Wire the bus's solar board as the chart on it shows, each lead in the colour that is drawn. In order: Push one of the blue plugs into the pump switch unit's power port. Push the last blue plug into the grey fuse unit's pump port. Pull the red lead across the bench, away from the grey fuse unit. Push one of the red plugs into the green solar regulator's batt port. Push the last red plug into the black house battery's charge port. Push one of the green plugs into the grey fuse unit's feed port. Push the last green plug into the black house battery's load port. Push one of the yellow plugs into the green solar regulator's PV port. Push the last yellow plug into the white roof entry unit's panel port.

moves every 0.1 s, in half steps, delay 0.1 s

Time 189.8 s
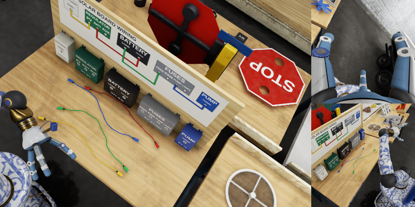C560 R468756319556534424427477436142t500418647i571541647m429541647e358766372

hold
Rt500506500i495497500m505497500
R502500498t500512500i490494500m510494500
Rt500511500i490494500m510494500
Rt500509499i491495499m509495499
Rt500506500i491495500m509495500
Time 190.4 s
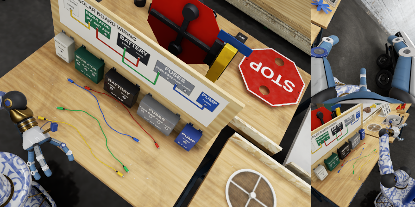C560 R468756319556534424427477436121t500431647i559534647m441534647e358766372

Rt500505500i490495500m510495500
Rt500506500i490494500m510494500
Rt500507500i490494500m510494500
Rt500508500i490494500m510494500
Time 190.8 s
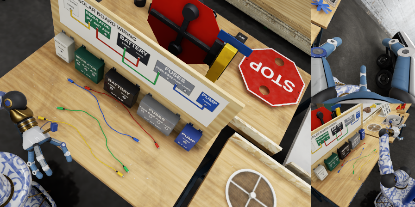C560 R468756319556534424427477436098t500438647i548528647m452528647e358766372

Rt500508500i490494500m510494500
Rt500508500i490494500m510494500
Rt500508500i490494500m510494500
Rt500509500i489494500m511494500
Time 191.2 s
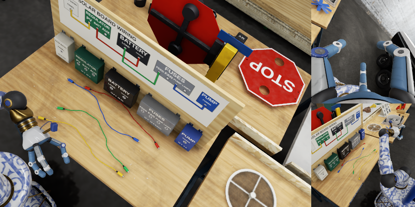C560 R468756319556534424427477436074t500448647i536521647m464521647e358766372

Rt500510500i489494500m511494500
Rt500512500i489494500m511494500
Rt500512500i495497500m505497500
Rt500512500i495497500m505497500
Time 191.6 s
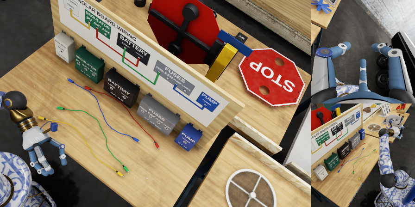C560 R468756319556534424427477436047t500462647i525514647m475514647e358766372

Rt500513500
Rt500503499i493496498m507496498
Rt500511496i484490493m516490493
Rt500501500i499499500m501499500
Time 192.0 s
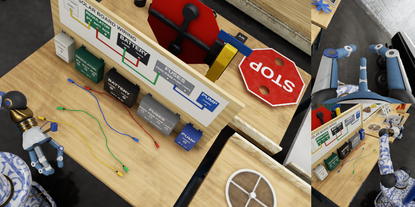C560 R468756319556534424427477436029t500472646i517510645m483510645e358766372

Rt500508498i494497497m506497497
Rt500499502i508505503m492505503
hold
hold
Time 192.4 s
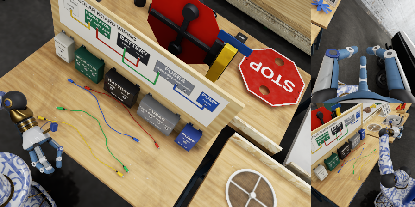C560 R468756319556534424427477436028t500476646i518511645m482511645e358766372

B501499501
B507495506
B517487515
B528479524
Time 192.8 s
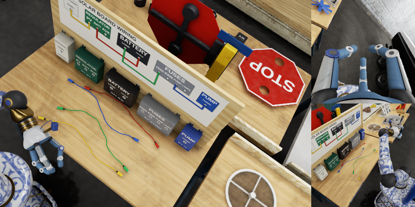C560 R471756321557534425428477434033t500475647i521512646m479512646e361766372

B535474531
B538472534
B538473533
B533476529
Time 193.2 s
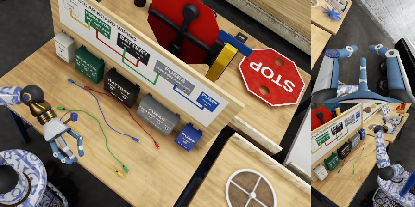C560 R489756333564534431435477428033t500475647i521512646m479512646e374766373

B525481522
B514489513
hold
hold
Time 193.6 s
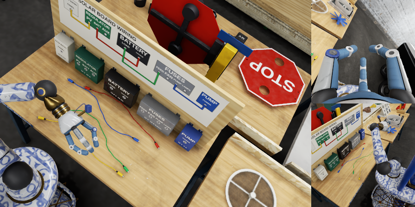C560 R497756339567534434438477425033t500475647i521512646m479512646e380766373

hold
hold
hold
hold
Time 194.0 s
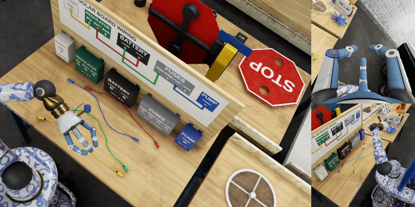C560 R496756339567534434438477425033t500475647i521512646m479512646e379766373

hold
R504500501502498500500
R511504506510494499500
R522506513520488499500
R533508521530482498500e509472477
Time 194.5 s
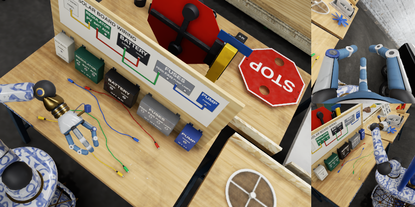C560 R498757340569537438440481422033t500475647i521512646m479512646e380763371

R545508532542478496500e514464470
R553502543552474495500e518452457
R562494550562470493500e524444444
R571484554569468490500e533440433
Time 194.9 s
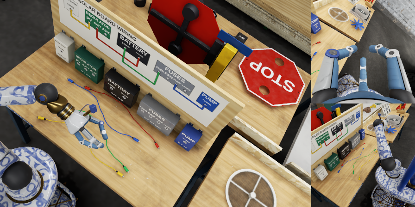C560 R508758349579551465454510412033t500475647i521512646m479512646e384754363

R579472557575464487500e541436419
R590466550574460481500e548432402
R602472532565464476500e561434390
R604498517555474478500e573444390
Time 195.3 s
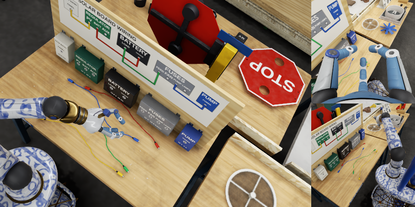C560 R526752362586548514480559422033t500475647i521512646m479512646e395740344

R597532514549486487500e583456403
R590564521544496500500
R587596532542506510500
R588628546535514521500
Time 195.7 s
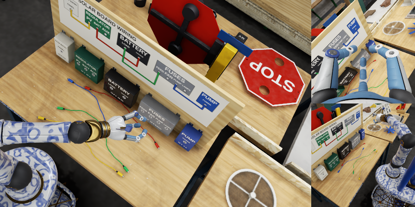C560 R546760366587535536488584447033t500475647i521512646m479512646e415732328

R577658556527520530500
R558678562517526534500
R531690562507532533500e623516551
R505690560498540531500e604526578
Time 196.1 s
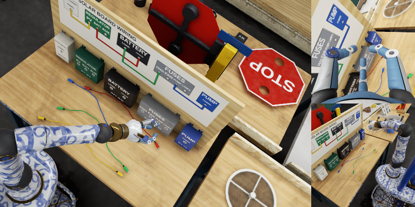C560 R561794377583548529462586466033t500475647i521512646m479512646e443732331

R479684564496550529500e588538604
R463662562501556524500e567546614
R452634561511558519500e547552614
R448616562514556512500e530556611
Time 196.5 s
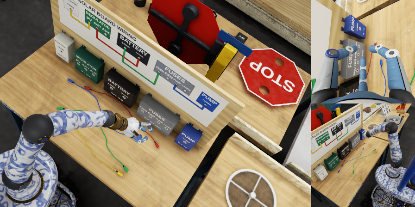C560 R556831389577564500437576486033t500475647i521512646m479512646e458742354

R446602558513550508500e515558603
R444586548511544505500e501556591
R445572538508538501500e493550578
R450560530504530499500e489544564
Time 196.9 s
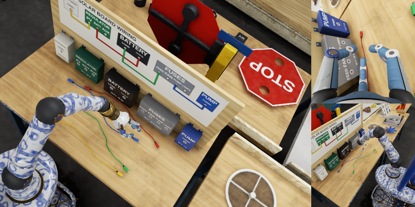C560 R544852400570569479433573517033t500475647i521512646m479512646e459753374

R456546520502524498500e489536548
R468532513502518498500e491528534
R479520509502510500500e493516521
R492508503500504500500
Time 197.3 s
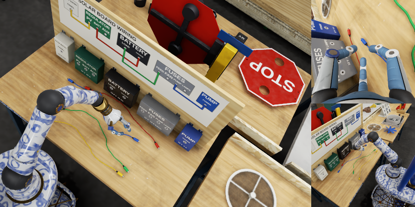C560 R535861404566568469438573529033t500475647i521512646m479512646e456759382

hold
hold
hold
R500500500
R506504499t500504500i497498500m503498500
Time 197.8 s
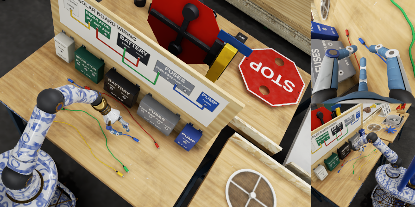C560 R535862404566568468439573530033t500475647i521512646m479512646e456760383

R521516495500502500500t500503499i498499499m502499499
R537528491500504500500t500501500i500500501m500500501
R547538489500504500500t500501500i500500501m500500501
R549540489t500504499i496498499m504498499
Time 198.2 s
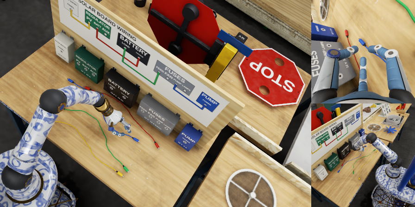C560 R540866403565568466439573531029t500478646i520512646m480512646e461765385

R545542489502502500500t500502500i498499500m502498500
R535542493502502500500t500503499i495497498m505497498
R521536495500502500500t500499501i501500501m499500501
R510528499t500501500i498498499m502499499
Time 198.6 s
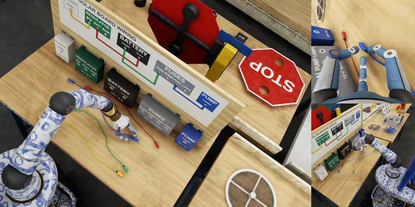C560 R549876401564568465440573532022t500481646i517510646m483509646e467773388

R502520500t500499501i501501501m499501501
R500518498t500504500i496500501m503500501
R502518498
R502520498t500505500i496503502m503503502
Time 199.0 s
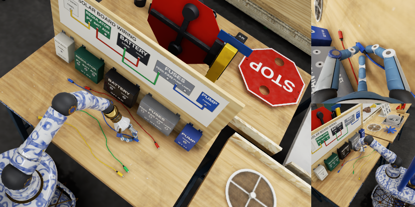C560 R549878401564568465440573532017t500482646i515503645m485503645e468775389

Rt500502500i496504502m503504502
R504516497t500500499i501507502m503505502
Rt500500499m504505502
R503512495m504505502
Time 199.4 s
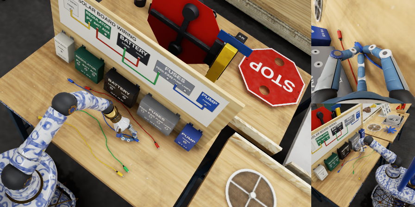C560 R549879401565568465440573532013t500482647i513499645m489499644e468775389

R503502495m504505502
R498486498m504505502
R485462506t500502499i497505500m503503499
R475450512t500505498i493500497m506499496
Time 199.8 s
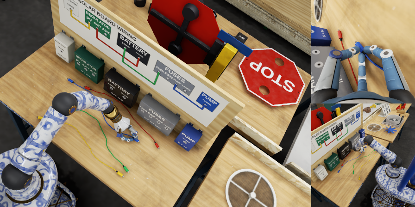C560 R549877401564568465440573532012t500482646i514506646m492503647e467772388

R483464509
hold
Rt500502499i493497497m506499497
R500500500t500502499i492497497m506499497
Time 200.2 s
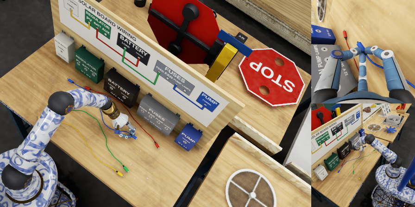C560 R546871402564568465440573532007t500487644i513506645m493502645e465769386

hold
R502496498500496500500
R511488490498488500500i493498497
R521478481496480501500
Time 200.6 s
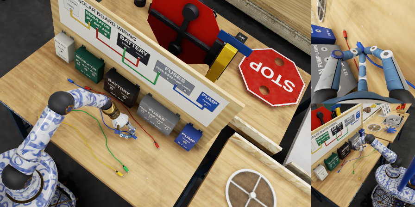C560 R547871402565568467439573531006t500487644i512505645m493502645e465768385

R530476471494472501500
R535476463492466501500
R538480458492464501500
R540484456492464501500
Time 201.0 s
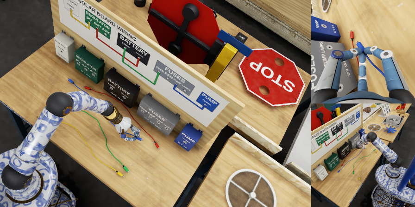C560 R554866396571567478434574513006t500487644i512505645m493502645e464762380

R540488456492464499500
R538490456492464499500
R540492456492466499500
R542494455492466499500
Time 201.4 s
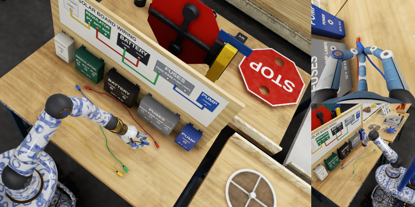C560 R563863387575566494433574491006t500487644i512505645m493502645e467759375

R545496459492464499500
R545492463493462497500e569484389
R545494465493462497500e568492381
R549492465493462497500e562500382
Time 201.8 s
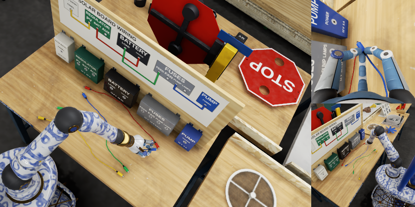C560 R572863379575566509439574470006t500487644i512505645m493502645e481756355

R552494468493462497500
R555496472493462495500
R557498476495462495500e550532384
R558500480495462495500e547544380
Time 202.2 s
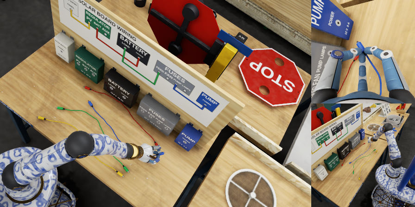C560 R583862372572565525451572451006t500487644i512505645m493502645e492759333

R560498485495462495500
R562498497495462493500
R562500507497462492500
R559500516497464492500
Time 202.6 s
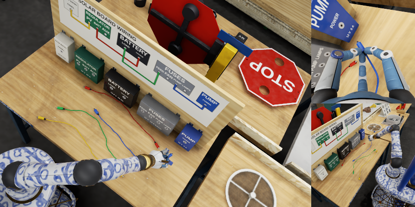C560 R595862371565564541469571437006t500487644i512505645m493502645e500773312

R554498523497466492500
R544500528497470492500
R537500529499480494500
R528500526501490496500
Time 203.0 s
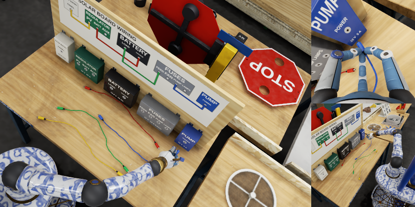C560 R605862376557563553487570430006t500488644i512505645m493502645e507790305

R513500518
hold
hold
hold
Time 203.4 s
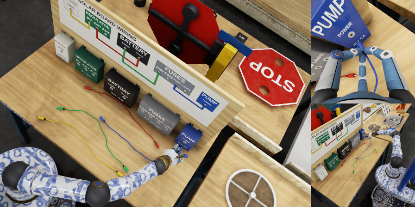C560 R608862379556562554490571430006t500488644i512505645m493502645e508793306

hold
hold
R500498502
hold
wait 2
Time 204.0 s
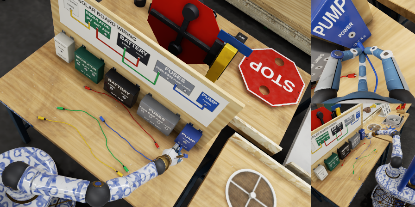C560 R608862379556562555490571430006t500488644i512505645m493502645e508793306

R505494505502498500500
R510490513502498498500
R512490514502498498500
R510490515
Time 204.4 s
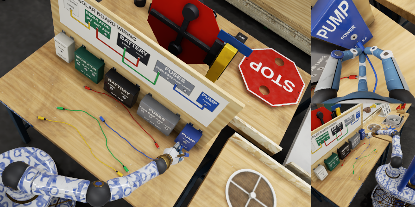C560 R610861381556561556491572431006t500488644i512505645m493502645e508794308

R510492513502500498500
R508496513
R508500513
R508500511
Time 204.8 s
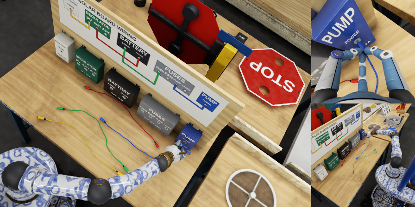C560 R611860384557560556492572431006t500488644i511506645m493502645e509796310

Rm507499497
Rt500500501i495497498m506499498
hold
hold
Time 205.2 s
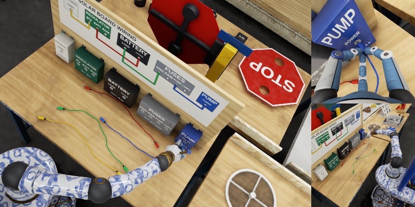C560 R612860384557560556492572431006t500488644i511507646m492503645e509796311

R503498510
R506498515
R509498521
R512498529
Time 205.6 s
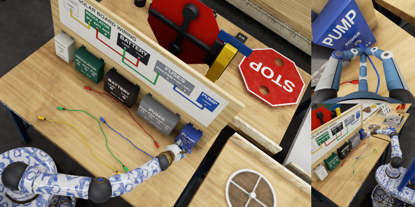C560 R612859385557560556492572431008t500488645i511510646m492506646e510796312

R515498532
R514496530
R512500525
hold
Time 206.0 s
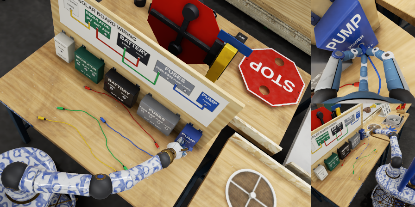C560 R613859387557561556491572431011t500488645i510512646m491509646e510796315

hold
hold
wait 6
R504506512
R500506500
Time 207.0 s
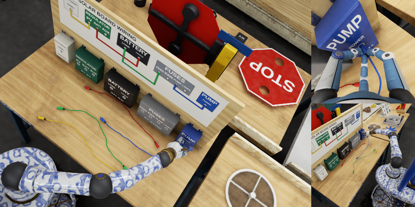C560 R613859387557561556491571431011t500488645i511512646m491509646e510796315

R497506494
R495504493502498500500
R495502495e500508484
hold
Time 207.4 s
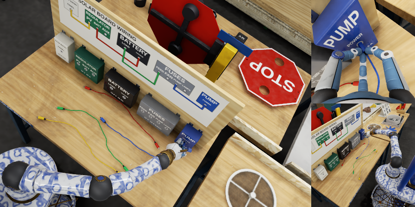C560 R612860386556560557492572431006t500488645i512506646m493503645e510797312

Rm505498497
Rt500499500i494498498m504499498
Ri495499498
Rm504500498
Rt500499500m504500498
hold
hold
Ri496499498
hold
Rm503500498
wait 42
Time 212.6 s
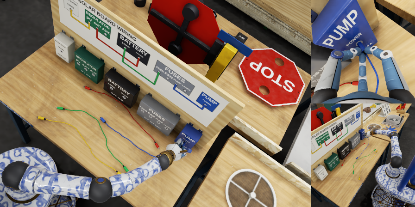C560 R612860386556560557492572431008t500486645i512505646m492502645e510797311

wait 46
Rt500498501i498501499m500502500
Rt500493501i504504500m493506501
Rt500490501i508507500m487510501
Rt500491501i509506500m487509501
R500500498i507504501
hold
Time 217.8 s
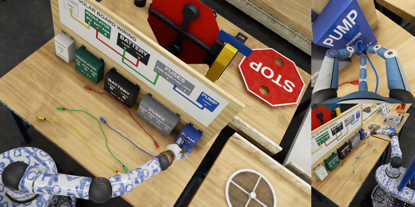C560 R612860385556560557492572431031t500476646i520512646m480511646e510797311

hold
R498500500
R479492493
R453482483500498500500
R429482484503486504500
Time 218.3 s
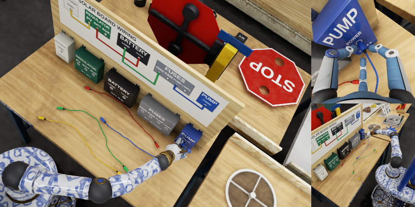C560 R609859384556560557492572431034t500475647i522512647m478512646e508792307

R417486496503472510500
R414490508504464512500
R413492515504462512500e488530443
R414496521502460512500e492534457
